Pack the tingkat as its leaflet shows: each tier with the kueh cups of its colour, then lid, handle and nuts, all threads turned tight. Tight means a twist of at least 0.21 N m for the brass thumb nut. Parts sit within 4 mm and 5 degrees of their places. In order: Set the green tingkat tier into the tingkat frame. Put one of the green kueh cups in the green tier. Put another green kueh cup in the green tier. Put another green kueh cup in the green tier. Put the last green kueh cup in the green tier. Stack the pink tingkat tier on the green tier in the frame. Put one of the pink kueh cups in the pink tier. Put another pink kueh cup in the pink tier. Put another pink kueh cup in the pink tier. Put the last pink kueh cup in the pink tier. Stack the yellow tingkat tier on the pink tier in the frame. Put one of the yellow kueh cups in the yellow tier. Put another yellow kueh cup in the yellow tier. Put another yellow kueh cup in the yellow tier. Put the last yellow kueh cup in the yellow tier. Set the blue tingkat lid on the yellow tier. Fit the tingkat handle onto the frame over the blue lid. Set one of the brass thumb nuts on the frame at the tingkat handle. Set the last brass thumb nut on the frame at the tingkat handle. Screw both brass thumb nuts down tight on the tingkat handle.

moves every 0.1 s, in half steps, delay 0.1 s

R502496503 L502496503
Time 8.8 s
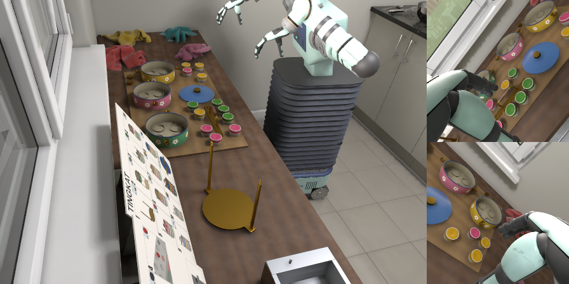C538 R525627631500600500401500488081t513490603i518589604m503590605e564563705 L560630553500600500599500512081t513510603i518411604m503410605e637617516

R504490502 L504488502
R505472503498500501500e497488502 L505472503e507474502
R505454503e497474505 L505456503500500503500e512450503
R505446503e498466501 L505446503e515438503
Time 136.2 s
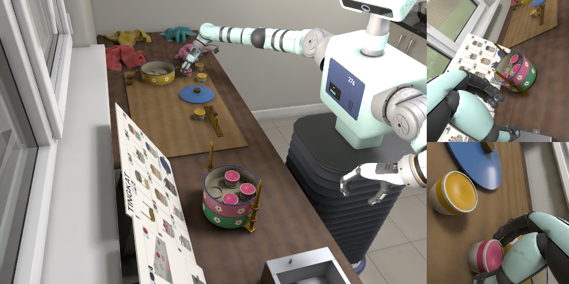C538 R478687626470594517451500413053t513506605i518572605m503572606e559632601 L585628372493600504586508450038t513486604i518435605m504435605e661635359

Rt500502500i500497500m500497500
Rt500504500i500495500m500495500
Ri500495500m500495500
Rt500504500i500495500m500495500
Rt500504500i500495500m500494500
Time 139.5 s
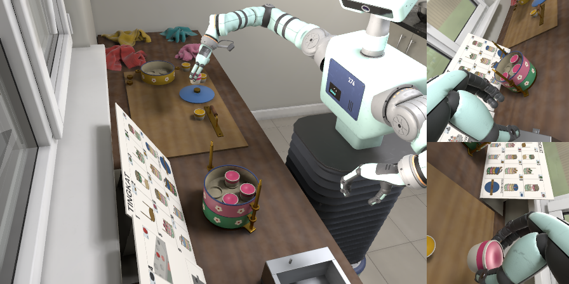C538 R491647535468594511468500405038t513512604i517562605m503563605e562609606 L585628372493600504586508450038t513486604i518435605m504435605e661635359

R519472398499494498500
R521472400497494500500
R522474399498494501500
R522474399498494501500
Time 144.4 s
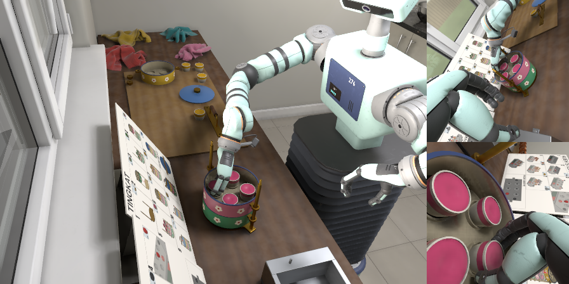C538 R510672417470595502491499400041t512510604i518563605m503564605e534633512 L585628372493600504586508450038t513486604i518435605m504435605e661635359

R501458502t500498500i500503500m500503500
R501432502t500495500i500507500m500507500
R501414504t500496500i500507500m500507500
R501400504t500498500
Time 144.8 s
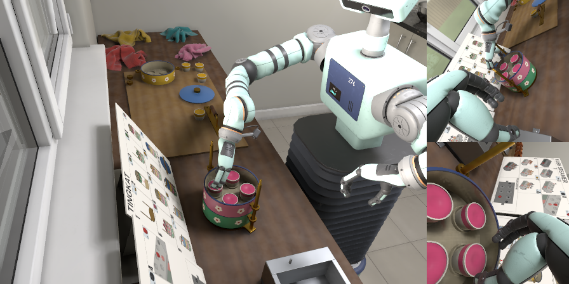C538 R510662417469595502491499400049t512507604i518569605m503569605e533628512 L585629372493600504586508450038t513486604i518435605m504435605e661635359

R501392507
R493402531497508500500
R486422560496518498500
R480456584495524497500
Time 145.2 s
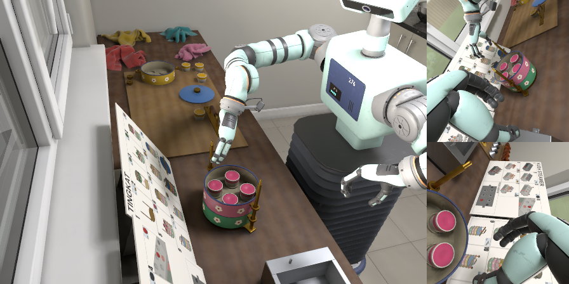C538 R509641421470595502487498401053t512506604i518572605m503572605e530617514 L585629372493600504586508450038t513486604i518435605m504435605e661635359

R475486601493530495500
R470500607492532496500
R470506607493532498500
R473508608495532497500
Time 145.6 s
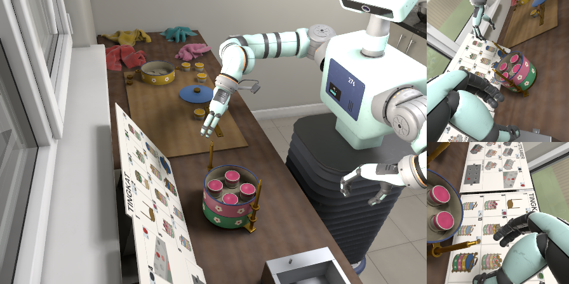C538 R503638443473596503465493407053t512506604i518572605m503572605e525615532 L585628372493600504586508450038t513486604i518435605m504435605e661635359

R473510608493532498500
R472512606493532498500
R473514608493532498500
R473516608493532498500
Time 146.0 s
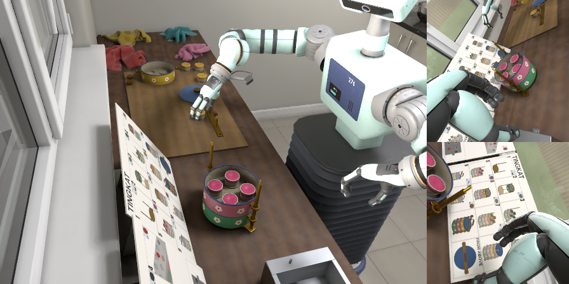C538 R497640466475597504444488418053t512506604i518572605m503572605e526617553 L585628372493600504586509450038t513486604i518435605m504435605e661635359

R473518605492532499500
R473520605493530501500
R473518605494530502500
R473518605494530502500
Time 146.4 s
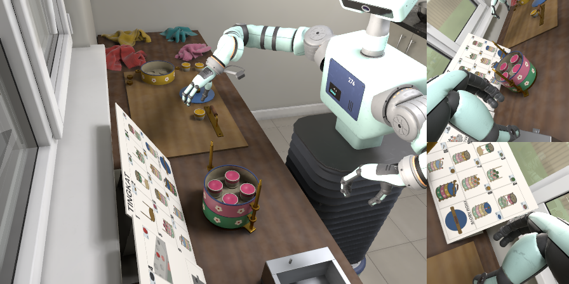C538 R491644489476597503426484434053t512506604i518572605m503572605e533619573 L585628372493600504586508450038t513486604i518435605m504435605e661635359

R473518605493530501500
R475518604494532502500
R475518604494532502500
R475516604492530503500
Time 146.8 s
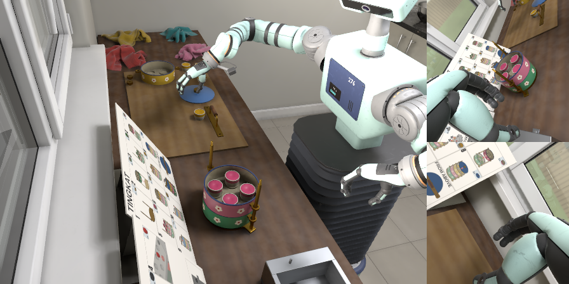C538 R485649512475597504413479455053t512506604i518572605m503572605e543618589 L585628372493600504586508450038t513486604i518435605m504435605e661635359

R475518604494530505500
R475518604495530504500
R473516602495530504500
R472516603495532507500
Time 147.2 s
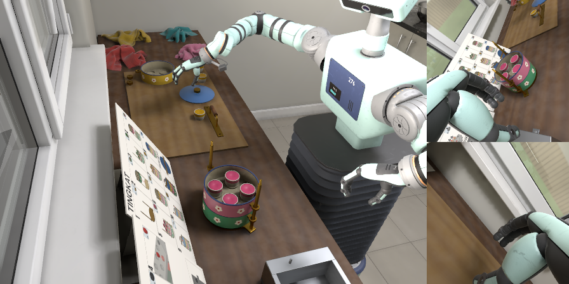C538 R479653535473596505406475477053t512506604i518572605m503572605e554615600 L585628372493600504586508450038t513486604i518435605m504435605e661635359

R475518604495532507500e534480524
R475518604497530505500e526480517
R475518604497530505500
R473518602496530508500
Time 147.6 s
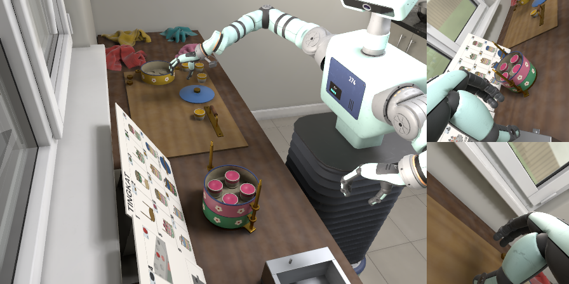C538 R473658559471595507404471500053t512506604i518572605m503572605e561610606 L585629372493600504586508450038t513486604i518435605m504435605e661635359

R473514602496530508500
R475518601498530507500
R475518601499530508500
R475516601499530508500
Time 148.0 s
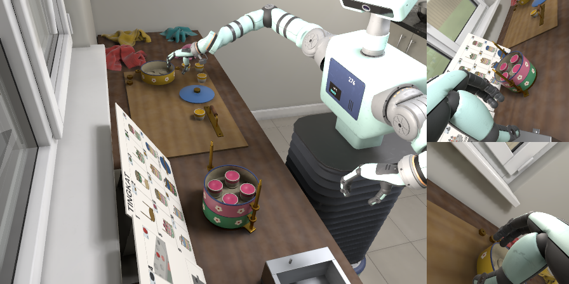C538 R467662581468594512409466523053t512506604i518572605m503572605e565610608 L585628372493600504586508450038t513486604i518435605m504435605e661635359

R475518601498530507500
R478522591498528507500
R481524576501522507500
R489526547501514504500
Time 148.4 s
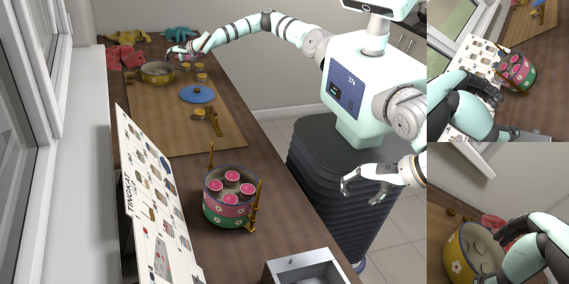C538 R462667603466593517417462542053t512506604i518572605m503572605e565614608 L585628372493600504586508450038t513486604i518435605m504435605e661635359

R496528518501508502500e492520493
R501518504
hold
hold
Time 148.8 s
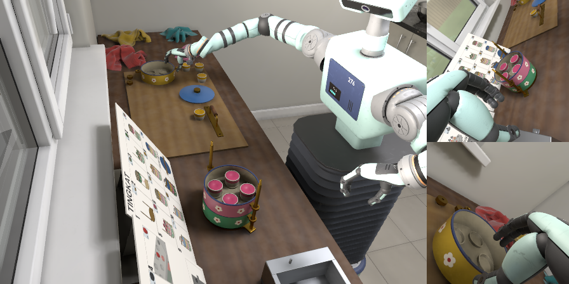C538 R461672607466592519420461546053t512506604i518572605m503572605e563619607 L585628372493600504586508450038t513486604i518435605m504435605e661635359

hold
hold
R500498497
hold
hold
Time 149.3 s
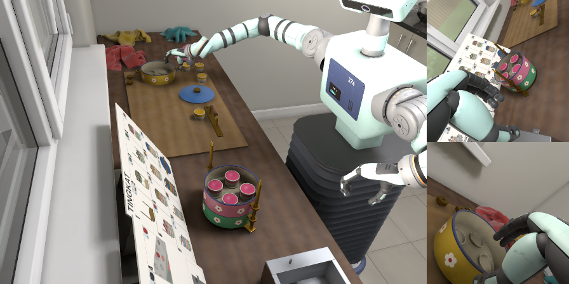C538 R460672607466592519420461546053t512506604i518572605m503572605e563619607 L585628372493600504586508450038t513486604i518435605m504435605e661635359

hold
R503514500500498500500t501507500i500494500m500494500
R503534500501496502500t501512500i500489500m500489500
R501548502t500513500i500488500m500488500
R501556502t500503500i500498500m500499500
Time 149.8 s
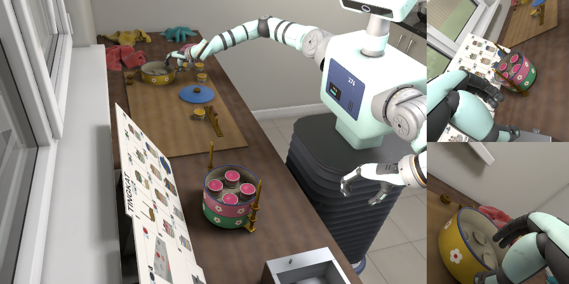C538 R460676607465592519420460544043t513511604i518567605m503567605e563621606 L585628372493600504586508450038t513486604i518435605m504435605e661635359

R503550500t500508499i500495499m500498499
R503536500t500502500i500497500m500497500
R503518500i500497500m500498500
Rt501507498i500494499m500496499
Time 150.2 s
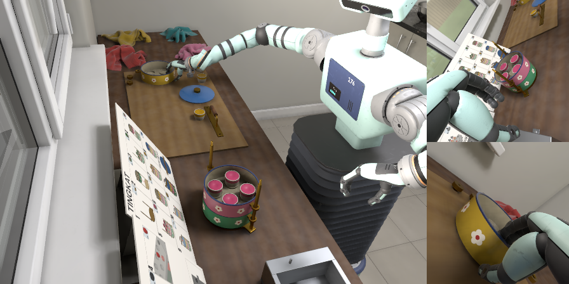C538 R460687607465592519420460544028t513520604i518559605m503561605e562629604 L585628372493600504586508450038t513486604i518435605m504435605e661635359

Rt500501500i500499500m500499500
Rt500506499i500496499m500497499
Rt500503501i500496500m500496501
Rt501508500m500496501
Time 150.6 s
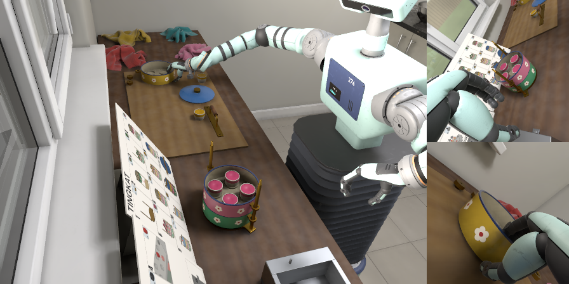C538 R460688607465592519420460544020t513524604i518555605m503558605e562630604 L585628372493600504586508450038t513486604i518435605m504435605e661635359

Rt502513497i500496500m500496501
Rt502514496i500496500m500495500
Rt502514495i500496500
Rt502511496i500496500
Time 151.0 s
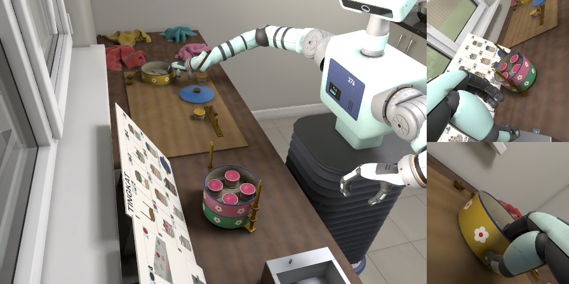C538 R460688607465592519420460544002t515537601i518551605m503552606e562630604 L585628372493600504586508450038t513486604i518435605m504435605e661635359

Rt502511496i500496500
Rt501512495
Rt501512493i500495499m501499499
Rt500513493i500493498
Rm501498498
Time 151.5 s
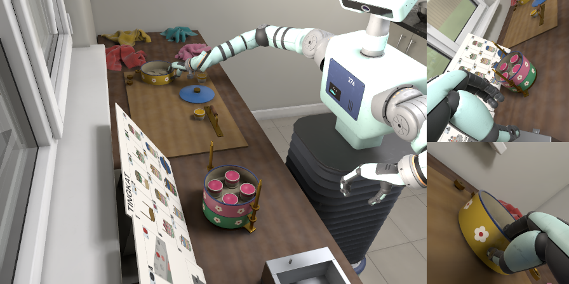C538 R460688607465592519420460544000t516542600i518552606m503552606e562630604 L585628372493600504586508450038t513486604i518435605m504435605e661635359

Rt501511494i499494499m501497498
hold
R502494499
R502482499
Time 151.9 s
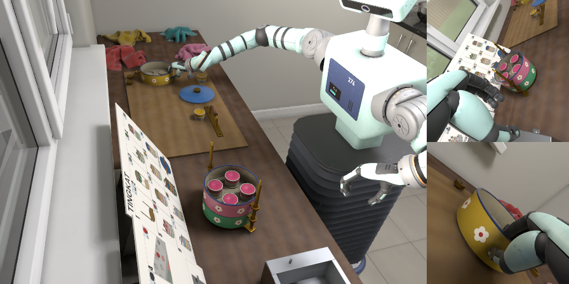C538 R460688607465592519419460544000t515542600i518552606m505553605e562630604 L585628372493600504586508450038t513486604i518435605m504435605e661635359

R501464502
R501444502
R502426496500498503500
R506410488500496503500e507442512
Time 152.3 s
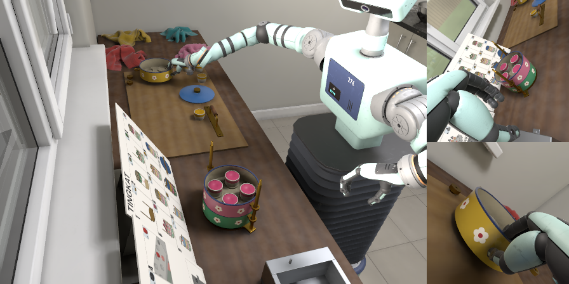C538 R460682607466592519419461544000t515541600i518552606m505552605e563625606 L585628372493600504586508450038t513486604i518435605m504435605e661635359

R509404475501492502500e509436511
R515416448501484502500e509444508
R521434423500476503500
R524452407498470501500
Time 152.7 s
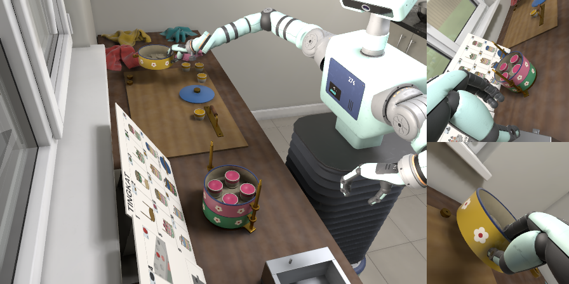C538 R462664601464592517417460538000t515542600i518551606m505552605e565612608 L585628372493600504586508450038t513486604i518435605m504435605e661635359

R525462402500466500500
R526466401501466502500
R528468399500466500500
R529468398498466501500
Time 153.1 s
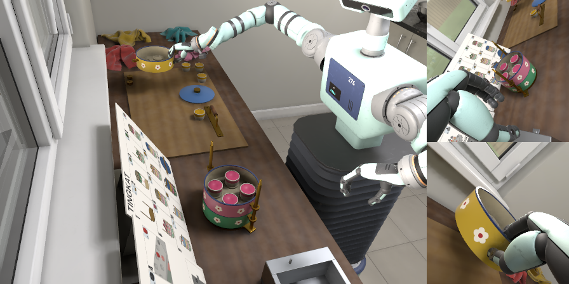C538 R467655580460591508410460518000t515542600i518551606m505552605e567606609 L585628372493600504586508450038t513486604i518435605m504435605e661635359

R531466400498466501500
R532466401498466501500
R535466402498466501500
R539468404498466501500
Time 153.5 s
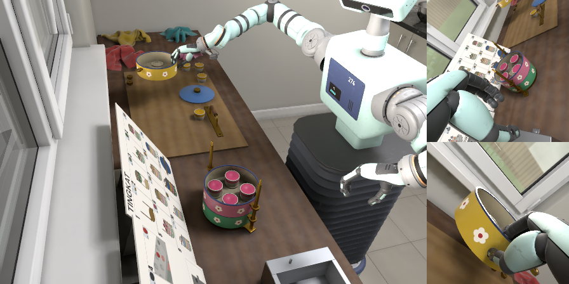C538 R473649557460592498409460495000t515541600i518551606m505552605e567604608 L585628372493600504586508450038t513486604i518435605m504435605e661635359

R539466404498466501500
R542466404498466501500
R544468404500466503500e475504487
R546468406498466501500
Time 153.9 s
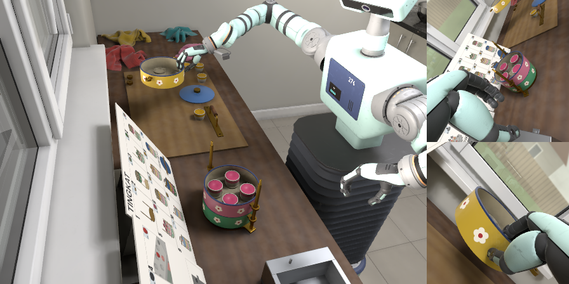C538 R481642536462592488413460472000t515541600i518551606m505552605e563605607 L585628372493600504586508450038t513486604i518435605m504435605e661635359

R548466406498466501500
R550466408498466501500
R551468409498466501500
R551470409498466501500
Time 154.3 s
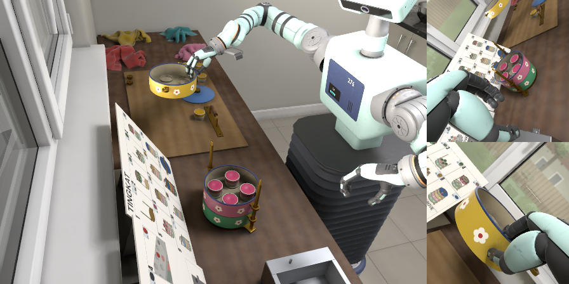C538 R491636515466592480422460451000t515541600i518551606m505553605e557607602 L585628372493600504586508450038t513486604i518435605m504435605e661635359

R550472408498466501500
R547474405497466500500
R547480405497466500500
R544484404498466501500
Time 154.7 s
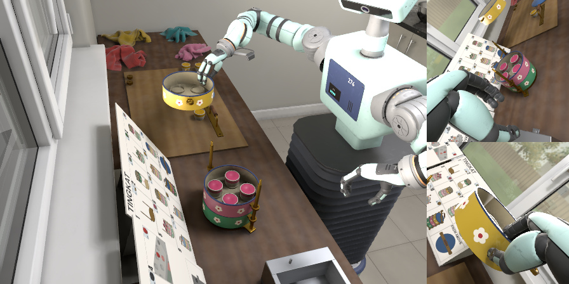C538 R501631494472592472437460433000t515541600i518551606m505553605e546611593 L585628372493600504586508450038t513486604i518435605m504435605e661635359

R543486403498466501500
R543490403497464500500
R540494402497464500500
R537494402498466501500
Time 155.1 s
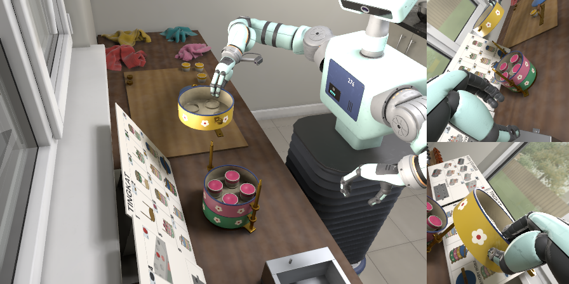C538 R511629472481592466457461419000t514542600i518552607m505553605e534615578 L585628372493600504586508450038t513486604i518435605m504435605e661635359

R537494402498466501500
R538496406497468500500
R535498412496470501500
R528510429496474501500
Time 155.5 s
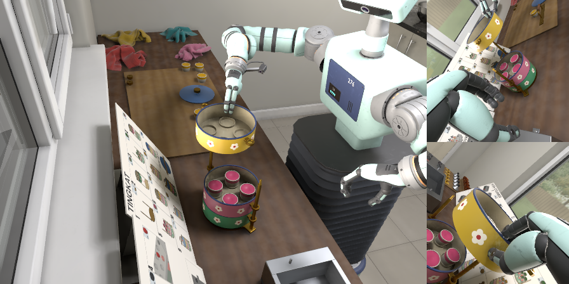C538 R519629449490592463479462410000t514542600i518552607m505553605e527617558 L585629372493600504586508450038t513486604i518435605m504435605e661635359

R520522451497482500500
R511528476497492500500
R505526493
R501514502497500500500
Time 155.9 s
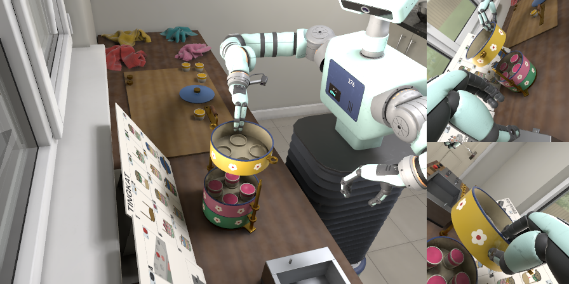C538 R523634437495592461492461408000t514542600i518552607m505553605e526620547 L585629372493600504586508450038t513486604i518435605m504435605e661635359

hold
R502496503497500500500
hold
hold
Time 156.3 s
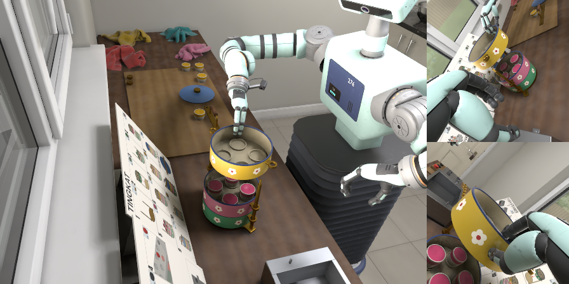C538 R524636437496592461492460409000t514542600i518552607m505553605e526622547 L585628372493600504586508450038t513486604i518435605m504435605e661635359

R501498504497504500500
R501500504497508500500
R504506505498512501500
R505512506500516500500
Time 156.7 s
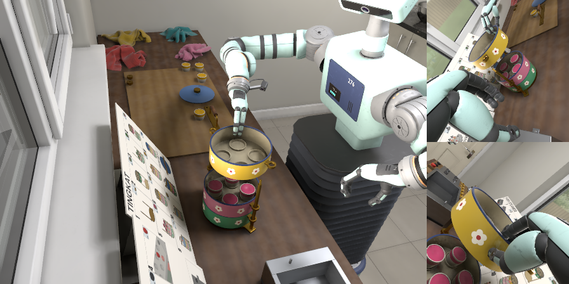C538 R523637437495592460489460409000t514542600i518552607m505553605e526623547 L585629372493600504586508450038t513486604i518435605m504435605e661635359

R504518505499516498500
R504522505498514501500
R504524505
R502520503
